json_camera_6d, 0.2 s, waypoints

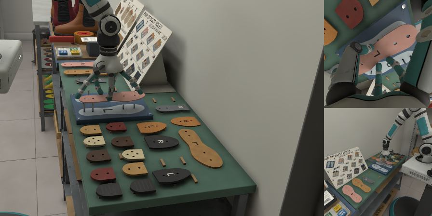R -196 -51 1388, -8 90 42, -35 -42 84, 47, tips 0 -29 148, 112 -36 129, 17 27 148, -18 28 148, -111 -36 129. Base. Camera 641, 8 -90 -42
{"arm": {"position": [-0.196, -0.051, 1.388], "rotation": [-0.934, 0.083, -0.348, -0.349, -0.422, 0.836], "gripper": 0.047, "thumb": [0.000, -0.029, 0.148], "index": [0.112, -0.036, 0.129], "middle": [0.017, 0.027, 0.148], "ring": [-0.018, 0.028, 0.148], "little": [-0.111, -0.036, 0.129]}, "base": [0.000, 0.000, 0.000]}

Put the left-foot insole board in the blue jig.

{"arm": {"position": [-0.196, -0.048, 1.389], "rotation": [-0.935, 0.081, -0.345, -0.345, -0.422, 0.838], "gripper": 0.032, "thumb": [0.000, -0.007, 0.137], "index": [0.112, -0.036, 0.130], "middle": [0.012, 0.011, 0.141], "ring": [-0.014, 0.011, 0.141], "little": [-0.112, -0.036, 0.129]}, "base": [0.000, 0.000, 0.000]}
